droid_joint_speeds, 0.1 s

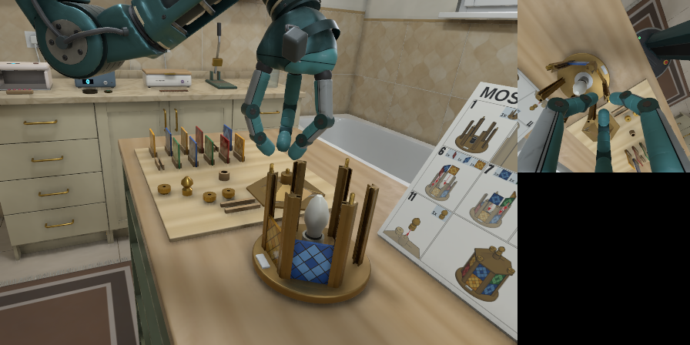R joints 49 22 104 -24 -94 -156, 326 -368 186, -8 1 -100, -10 99 1, 22, tips 0 -19 153, 17 10 152, -17 10 152. Torso joints 812. Base. Camera -6 -637 324, 68 63 -39, 70 -71 7

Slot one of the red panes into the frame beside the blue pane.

[-0.55, -0.27, 0.42, 0.19, -0.07, -0.17, 0.85, 0.000, 0.000, 0.000, 0.000, 0.000, 0.000, 0.000, 0.000, 0.000, 0.000, 0.000, 0.000, 0.00]
